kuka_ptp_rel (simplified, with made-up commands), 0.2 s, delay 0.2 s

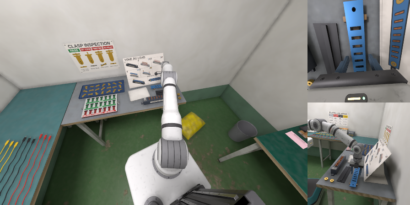R joints 28 76 38 0 66 74, 720 -356 30, 0 0 -100, 98 -22 0, 60. Torso joints 540. Camera -7 116 766, 57 -28 -77, -44 -90 0

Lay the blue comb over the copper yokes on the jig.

; hold
